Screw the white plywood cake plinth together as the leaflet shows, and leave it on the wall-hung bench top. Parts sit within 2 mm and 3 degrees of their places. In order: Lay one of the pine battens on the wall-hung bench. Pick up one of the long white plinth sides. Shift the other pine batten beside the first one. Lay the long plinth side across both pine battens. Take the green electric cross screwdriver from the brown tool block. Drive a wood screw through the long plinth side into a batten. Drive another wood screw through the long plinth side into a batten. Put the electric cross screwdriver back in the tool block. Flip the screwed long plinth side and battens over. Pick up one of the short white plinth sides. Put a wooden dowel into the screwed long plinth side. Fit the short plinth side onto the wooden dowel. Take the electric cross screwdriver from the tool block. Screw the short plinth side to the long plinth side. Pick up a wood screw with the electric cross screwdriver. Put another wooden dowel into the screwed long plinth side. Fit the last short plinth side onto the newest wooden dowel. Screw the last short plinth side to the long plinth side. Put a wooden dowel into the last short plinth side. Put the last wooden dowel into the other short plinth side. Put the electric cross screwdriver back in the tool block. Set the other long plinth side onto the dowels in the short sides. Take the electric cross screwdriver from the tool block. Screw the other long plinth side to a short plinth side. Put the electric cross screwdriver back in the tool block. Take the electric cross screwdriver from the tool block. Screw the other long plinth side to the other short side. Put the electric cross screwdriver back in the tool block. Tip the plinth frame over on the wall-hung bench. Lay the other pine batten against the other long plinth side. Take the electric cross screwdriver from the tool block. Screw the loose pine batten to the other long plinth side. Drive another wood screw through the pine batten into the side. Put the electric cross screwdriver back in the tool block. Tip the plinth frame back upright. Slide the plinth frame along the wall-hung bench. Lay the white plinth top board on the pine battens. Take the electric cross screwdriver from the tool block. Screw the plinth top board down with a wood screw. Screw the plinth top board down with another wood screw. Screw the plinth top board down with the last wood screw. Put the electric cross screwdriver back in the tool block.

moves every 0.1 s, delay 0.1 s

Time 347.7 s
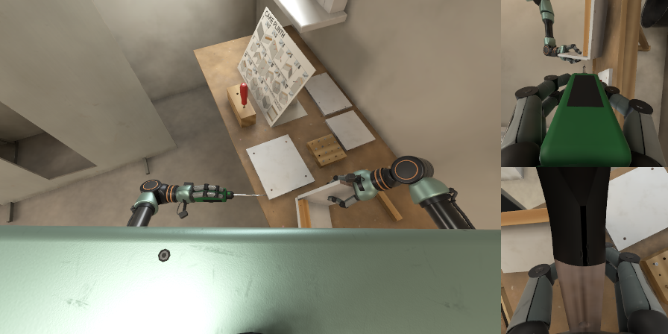C565 R566665303444583501502500600005t500489645i512511646m488511646e614605226 L474672304600501496499600500035t500526645i512474646m488474646e424626242

R492503499501501519500
R491505499501501519500
R491506500501501519500
R491508499501500518500
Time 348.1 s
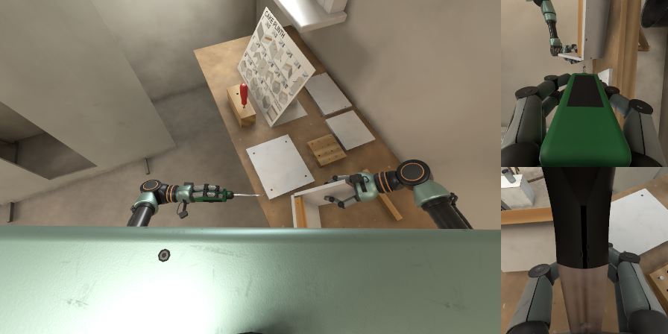C565 R563665304424565501502500600005t500489645i512511646m488511646e612607227 L474672305600501496499600500035t500526645i512474646m488474646e424626242

R490509499501500518500
R490511499500501517500
R490512499500501517500
R490513499501501516500
